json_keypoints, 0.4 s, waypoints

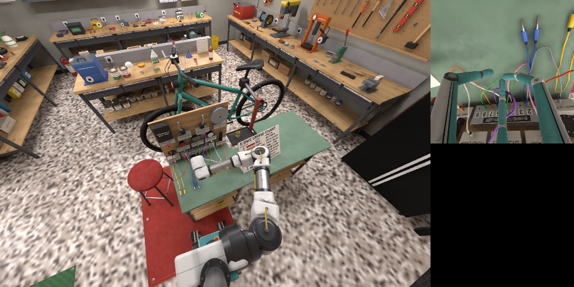R 527 -76 118, 27 -9 -96, 59 80 9, 15, tips 0 -28 199, 6 3 200, -6 4 200. Base. Camera 12 -29 1165, 57 -17 -80, -30 -95 -1
{"arm": {"points": [494.4, -65.1, 233.2, 516.2, -90.3, 116.5, 537.2, -62.0, 119.7], "thumb": [0.0, -28.4, 199.2], "index": [6.0, 3.4, 199.9], "middle": [-6.0, 3.5, 199.7]}, "base": [0.0, 0.0, 0.000]}

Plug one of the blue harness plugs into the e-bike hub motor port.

{"arm": {"points": [510.4, -34.9, 233.3, 489.0, -49.9, 114.9, 523.8, -48.8, 113.6], "index": [5.3, 3.2, 199.7], "middle": [-5.3, 3.7, 199.4]}, "base": [0.4, 0.3, 0.000]}
